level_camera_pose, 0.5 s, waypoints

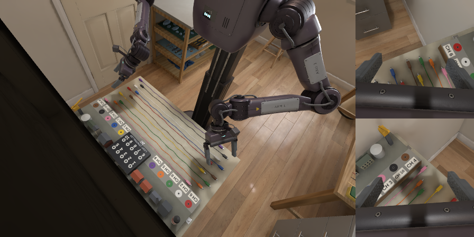R -260 645 650, -67 74 -9, -11 2 99, 110. L 248 651 242, 21 75 -62, -95 0 -32, 110. Base. Camera 1661, 8 84 54, 99 -10 0
R435661412433574491489502599110 L562663311521575438405500468110 B500500500

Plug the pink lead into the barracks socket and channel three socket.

R440663429437575520530500595110
